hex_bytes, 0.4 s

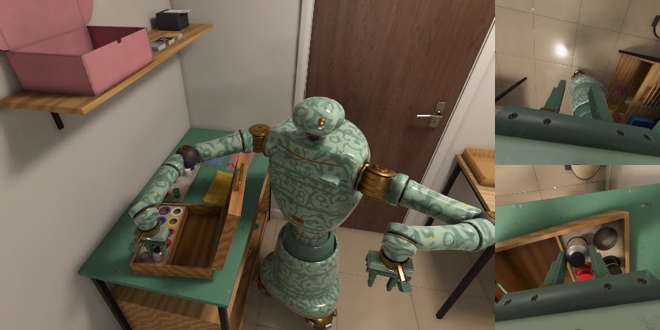R -351 880 651, -1 100 1, -99 -1 12, 38. L 375 803 468, 0 100 0, -96 0 28, 41. Base. Camera 1750, -1 60 80, 100 2 0

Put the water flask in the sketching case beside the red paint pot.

8057F686C800800800FFF8008008008008008009F9800800800
